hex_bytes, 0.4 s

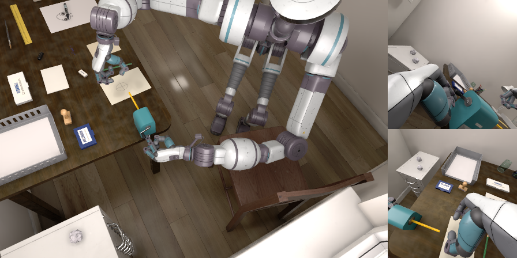R -229 986 746, 49 87 -4, -80 43 -43, 19, tips 24 30 133, 25 86 135, 9 54 93. L -90 1094 517, -72 17 67, 69 10 72, 0, tips 29 -54 100, 26 -60 154, 8 -54 93. Camera 1147, 9 88 46, 100 -10 0

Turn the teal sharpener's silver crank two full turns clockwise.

801800801800800800D6C8008008008008008008008008008EF73C80B800800800FFF800800800800800800800800800
